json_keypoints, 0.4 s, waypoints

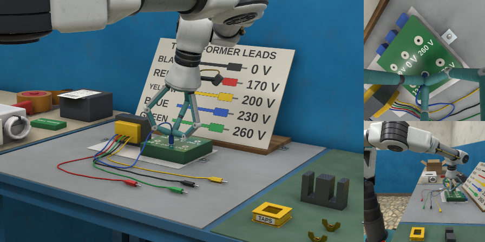R 667 47 38, 4 23 -97, -94 -32 -12, 2, tips 0 -7 167, 5 3 166, -9 6 169. Camera -419 -819 432, 77 59 -24, 61 -79 2
{"arm": {"points": [662.5, 18.5, 154.9, 677.9, 50.1, 39.7, 656.9, 43.1, 37.1], "thumb": [0.0, -6.6, 167.3], "index": [4.8, 2.9, 166.2], "middle": [-8.7, 5.6, 169.4]}}

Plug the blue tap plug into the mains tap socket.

{"arm": {"points": [662.5, 17.7, 154.8, 683.1, 51.8, 40.4, 651.9, 41.3, 36.4], "thumb": [0.0, -15.5, 167.6], "index": [12.9, 8.1, 167.3], "middle": [-12.7, 7.7, 167.7]}}
